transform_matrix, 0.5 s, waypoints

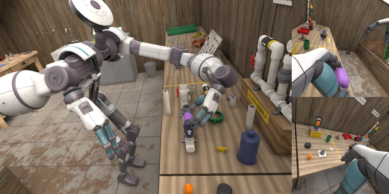R 439 -569 338, 1 1 -100, 85 -52 1, 119, tips 21 -14 152, 30 130 154, 6 130 155. L 680 -265 221, -72 -20 -66, -28 96 1, 60, tips 24 -16 154, 33 -96 155, 8 -97 155. Base. Camera 802 -898 757, -39 76 -52, 92 35 -18
right matrix: 0.522 0.853 0.010 0.439 0.853 -0.522 0.006 -0.569 0.010 0.006 -1.000 0.338; gripper: 0.119; thumb: 0.021 -0.014 0.152; index: 0.030 0.130 0.154; middle: 0.006 0.130 0.155
left matrix: -0.637 -0.277 -0.720 0.680 -0.190 0.961 -0.202 -0.265 0.747 0.008 -0.664 0.221; gripper: 0.060; thumb: 0.024 -0.016 0.154; index: 0.033 -0.096 0.155; middle: 0.008 -0.097 0.155
base: 0.000 0.000 0.000

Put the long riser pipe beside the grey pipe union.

right matrix: 0.522 0.853 0.010 0.439 0.853 -0.522 0.005 -0.568 0.010 0.006 -1.000 0.338
left matrix: -0.637 -0.277 -0.719 0.705 -0.189 0.961 -0.202 -0.245 0.747 0.007 -0.665 0.281; gripper: 0.080; thumb: 0.022 -0.008 0.154; index: 0.033 -0.108 0.155; middle: 0.008 -0.108 0.155
